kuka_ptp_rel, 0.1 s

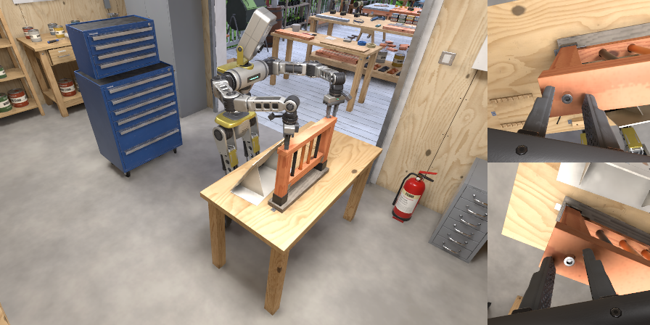R joints 97 36 -86 57 -90 100 165, 572 -294 1100, 0 -1 -100, -59 81 -1, 34. L joints 97 16 -84 54 -90 100 -165, 576 127 1101, 1 1 -100, -39 -92 -2, 34. Torso joints 470. Base. Camera 1201 -1310 1860, -53 60 -59, 74 67 2

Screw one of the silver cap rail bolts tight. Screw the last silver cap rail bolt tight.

R: PTP_REL {A1 0.53, A2 1.28, A3 0.23, A4 2.63, A5 -0.17, A6 0.01, A7 -1.02}
L: PTP_REL {A1 0.42, A2 1.25, A3 0.36, A4 2.61, A5 0.06, A6 -0.11, A7 3.60}
